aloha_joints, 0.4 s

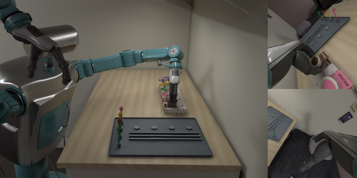R joints 170 60 -80 101 106 -114 45, 445 -314 360, 0 0 -100, 100 0 0, 96, tips 15 -12 123, 21 106 124, 4 106 125. L joints 123 48 -89 59 124 -83 -63, 671 316 84, 0 1 -100, -26 97 0, 50, tips 15 -14 124, 24 -79 125, 6 -79 125. Torso joints 58. Base. Camera 880 -840 566, -32 88 -36, 94 34 0
[2.155, 0.835, -1.553, 1.025, 2.163, -1.452, -1.095, 0.52, 0.015, -0.014, 0.124, 0.024, -0.079, 0.125, 0.006, -0.079, 0.125, 2.967, 1.045, -1.392, 1.758, 1.845, -1.994, 0.788, 1.00, 0.015, -0.012, 0.123, 0.021, 0.106, 0.124, 0.004, 0.106, 0.125, 0.058, 0.000, 0.000, 0.000]

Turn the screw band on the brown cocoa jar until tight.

[2.280, 1.034, -1.720, 1.499, 1.803, -1.051, -0.148, 0.53, 0.015, -0.013, 0.124, 0.024, -0.080, 0.125, 0.006, -0.080, 0.125, 2.959, 1.050, -1.396, 1.767, 1.843, -1.986, 0.789, 1.00, 0.015, -0.012, 0.123, 0.021, 0.106, 0.124, 0.004, 0.106, 0.125, 0.060, 0.000, 0.000, 0.000]
